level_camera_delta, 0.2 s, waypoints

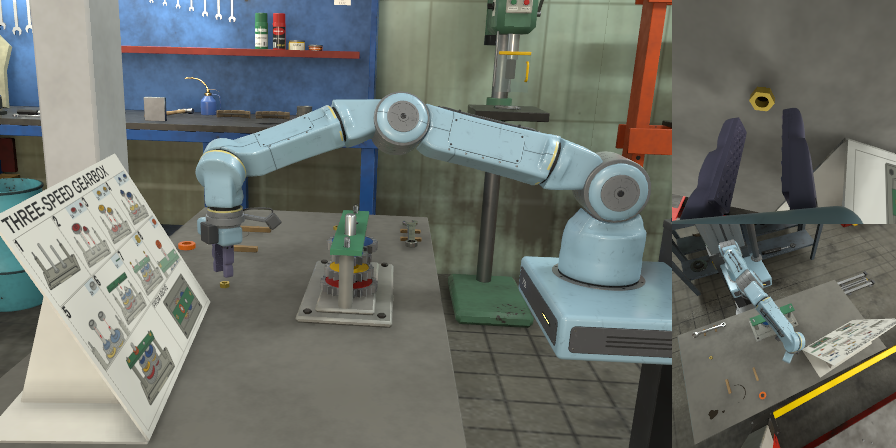R -193 408 1159, 1 100 0, 60 -1 -80, 29. Base. Camera 448, 1 26 96, 100 -2 0

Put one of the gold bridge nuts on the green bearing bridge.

R500512505500489501500 B500500500
